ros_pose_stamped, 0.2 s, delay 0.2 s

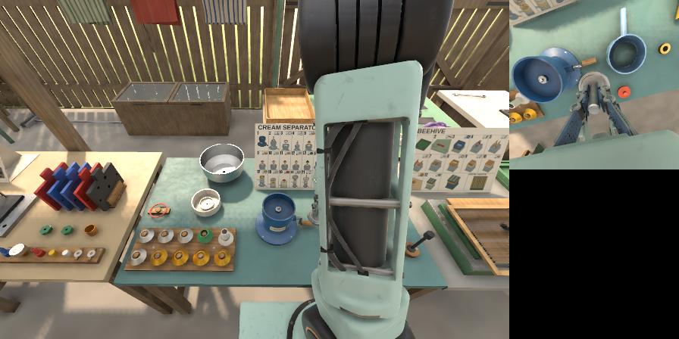R 375 -81 172, 0 0 -100, -3 -100 0, 17. Base. Camera 0 135 766, 69 0 -73, 0 -100 0
pose: {position: {x: 0.3752, y: -0.0813, z: 0.1717}, orientation: {x: 1.000, y: -0.016, z: -0.002, w: 0.002}}
gripper: {position: 0.0170}
base: {forward: 0.0000, left: 0.0000, turn_left: 0.000}

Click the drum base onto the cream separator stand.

pose: {position: {x: 0.4107, y: 0.0191, z: 0.1835}, orientation: {x: 1.000, y: -0.015, z: -0.001, w: -0.002}}
gripper: {position: 0.0002}
